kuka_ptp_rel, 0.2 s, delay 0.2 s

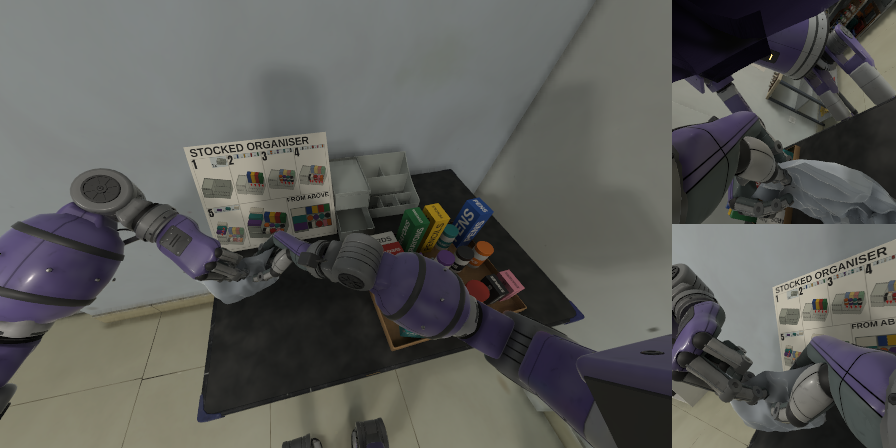R joints 44 27 -49 121 31 -47 70, 404 102 914, -14 81 -57, 99 17 0, 7, tips 15 31 124, 15 63 125, 6 43 74, -10 41 66. L joints 58 43 -30 100 111 -99 -107, 391 132 934, 8 -49 -87, 80 55 -24, 0, tips 11 -43 125, 24 -46 124, 6 -53 127, -10 -43 56. Torso joints 440. Base. Head -11 50. Camera 158 -14 1320, 63 -12 -77, -18 -98 0

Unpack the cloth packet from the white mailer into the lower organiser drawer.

R: GRIP(0.2)
R: SET_thumb({thumb_x 0.1, thumb_y 2.8, thumb_z -0.5})
R: SET_index({index_x 0.1, index_y -3.3, index_z -1.0})
R: SET_middle({middle_x 0.0, middle_y 0.0, middle_z -1.6})
R: SET_ring({ring_x 0.0, ring_y 0.3, ring_z -1.7})
